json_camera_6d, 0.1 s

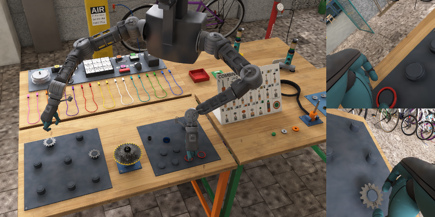R -596 104 1712, -1 75 66, -50 57 -65, 20, tips 16 22 109, 17 71 109, 6 44 70, -10 40 62. L 134 249 1659, -2 76 65, -6 -65 76, 29, tips 16 -17 107, 16 -77 108, 6 -43 74, -10 -40 66. Base. Camera 1303, 2 -76 -65
{"right": {"position": [-0.596, 0.104, 1.712], "rotation": [0.866, 0.338, -0.368, -0.500, 0.569, -0.653], "gripper": 0.020, "thumb": [0.016, 0.022, 0.109], "index": [0.017, 0.071, 0.109], "middle": [0.006, 0.044, 0.070], "ring": [-0.010, 0.040, 0.062]}, "left": {"position": [0.134, 0.249, 1.659], "rotation": [-0.998, 0.020, -0.056, -0.055, -0.647, 0.761], "gripper": 0.029, "thumb": [0.016, -0.017, 0.107], "index": [0.016, -0.077, 0.108], "middle": [0.006, -0.043, 0.074], "ring": [-0.010, -0.040, 0.066]}, "base": [0.000, 0.000, 0.000]}

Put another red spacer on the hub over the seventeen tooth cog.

{"right": {"position": [-0.610, 0.144, 1.715], "rotation": [0.870, 0.336, -0.360, -0.492, 0.566, -0.661], "gripper": 0.030, "thumb": [0.016, 0.013, 0.109], "index": [0.016, 0.081, 0.111], "middle": [0.006, 0.044, 0.074], "ring": [-0.010, 0.040, 0.066]}, "left": {"position": [0.134, 0.252, 1.662], "rotation": [-0.998, 0.019, -0.056, -0.055, -0.645, 0.762], "gripper": 0.029, "thumb": [0.016, -0.016, 0.107], "index": [0.016, -0.077, 0.108], "middle": [0.006, -0.044, 0.073], "ring": [-0.010, -0.041, 0.065]}, "base": [0.000, 0.000, 0.000]}
